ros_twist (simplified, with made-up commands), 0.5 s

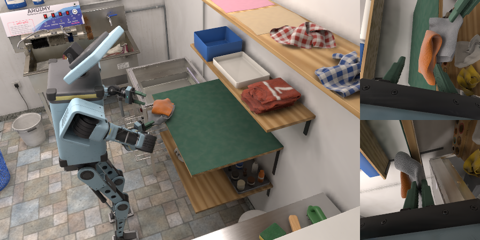R 359 103 875, 92 40 -2, -2 -2 -100, 8. L 345 244 973, 83 -51 -23, -19 13 -97, 62. Base. Camera 157 -1357 2092, 20 75 -64, 95 -30 -5

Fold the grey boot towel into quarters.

right_twist: {linear: {x: 0.000, y: 0.000, z: 0.000}, angular: {x: 0.00, y: 0.00, z: 0.00}}
right_gripper: {position: 0.007}
left_twist: {linear: {x: 0.008, y: -0.018, z: -0.030}, angular: {x: -0.12, y: -0.16, z: 0.01}}
left_gripper: {position: 0.062}
cmd_vel: {linear: {x: 0.000, y: 0.000}, angular: {z: 0.000}}
